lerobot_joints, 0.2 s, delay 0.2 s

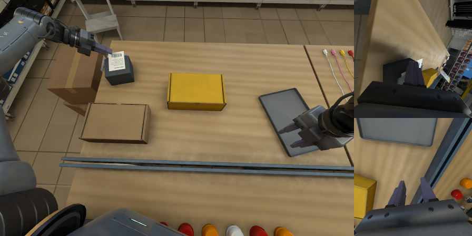R joints 141 46 -134 118 -71 28 14, 429 -279 1041, 0 0 -100, -64 -77 0, 40. L joints 96 60 -118 48 -40 61 -44, 615 524 949, 41 -65 -64, 34 -54 77, 0. Torso joints 358. Base. Camera 212 20 1465, 34 13 -93, 34 -94 0
{"right_j1.pos": 141.2, "right_j2.pos": 45.8, "right_j3.pos": -133.6, "right_j4.pos": 118.1, "right_j5.pos": -71.4, "right_j6.pos": 27.9, "right_j7.pos": 13.5, "right_grip.pos": 42, "left_j1.pos": 95.7, "left_j2.pos": 60.4, "left_j3.pos": -117.8, "left_j4.pos": 47.6, "left_j5.pos": -39.7, "left_j6.pos": 61.2, "left_j7.pos": -44.4, "left_grip.pos": 0, "t1.pos": 358.2, "forward.pos": 0.0, "left.pos": 0.0, "turn_left.pos": 0.0}

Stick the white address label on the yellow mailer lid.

{"right_j1.pos": 141.3, "right_j2.pos": 45.8, "right_j3.pos": -133.6, "right_j4.pos": 118.1, "right_j5.pos": -71.4, "right_j6.pos": 27.9, "right_j7.pos": 13.6, "right_grip.pos": 42, "left_j1.pos": 104.6, "left_j2.pos": 60.9, "left_j3.pos": -121.1, "left_j4.pos": 50.3, "left_j5.pos": -46.0, "left_j6.pos": 60.7, "left_j7.pos": -45.5, "left_grip.pos": 0, "t1.pos": 358.1, "forward.pos": 0.0, "left.pos": 0.0, "turn_left.pos": 0.0}
